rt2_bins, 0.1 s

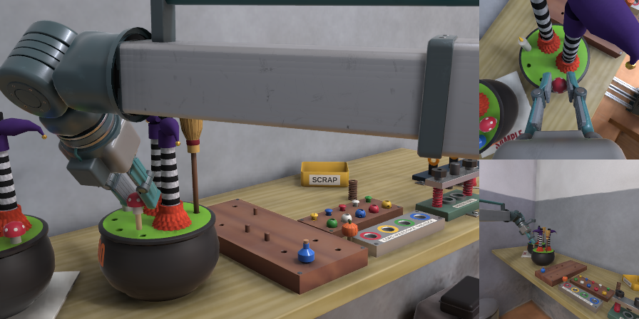R 929 325 940, 36 -55 -75, -84 -54 0, 24. Camera 315 629 1152, 77 -59 -24, -61 -79 -3

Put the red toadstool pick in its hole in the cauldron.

0 128 128 128 128 128 128 254
